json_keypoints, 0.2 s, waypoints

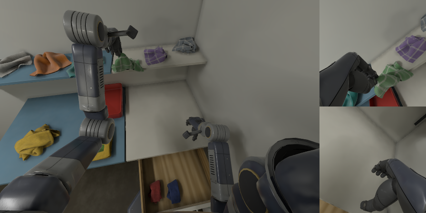R 383 -243 869, 0 0 -100, 100 0 0, 79, tips 15 0 124, 21 93 125, 4 94 125, -12 94 122, -28 95 107. L 632 67 1223, 35 -3 -94, -93 7 -35, 0, tips 13 -42 123, 21 -46 124, 4 -45 124, -13 -47 122, -28 -49 109. Base. Head -10 52. Camera 112 -18 1490, 60 -10 -79, -17 -98 0
{"right": {"points": [383.4, -243.0, 988.5, 334.0, -242.9, 868.6, 432.6, -242.7, 868.5], "thumb": [15.3, 0.0, 124.1], "index": [21.1, 93.3, 125.1], "middle": [3.7, 94.0, 125.3], "ring": [-12.4, 94.5, 121.8], "little": [-27.8, 95.1, 106.9]}, "left": {"points": [589.7, 71.1, 1334.9, 622.5, 67.7, 1219.1, 641.1, 66.3, 1226.2], "thumb": [12.9, -41.8, 123.1], "index": [21.1, -46.5, 124.3], "middle": [4.1, -45.0, 124.4], "ring": [-12.6, -46.8, 122.0], "little": [-27.6, -48.9, 109.5]}, "base": [0.0, 0.0, 0.000], "head": [-0.174, 0.906]}

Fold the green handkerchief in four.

{"right": {"points": [383.3, -242.7, 987.8, 334.3, -243.1, 867.7, 432.9, -242.2, 867.9], "index": [21.0, 93.5, 125.1], "middle": [3.7, 94.2, 125.1], "ring": [-12.4, 94.6, 121.8], "little": [-27.8, 95.3, 106.9]}, "left": {"points": [554.9, 70.2, 1331.3, 594.3, 61.3, 1217.9, 612.3, 57.8, 1226.2], "thumb": [20.4, -77.2, 102.3], "index": [18.2, -26.2, 113.3], "middle": [5.2, -36.2, 119.5], "ring": [-12.6, -46.7, 122.0], "little": [-27.5, -48.8, 109.5]}, "base": [-0.6, 0.0, 0.000]}
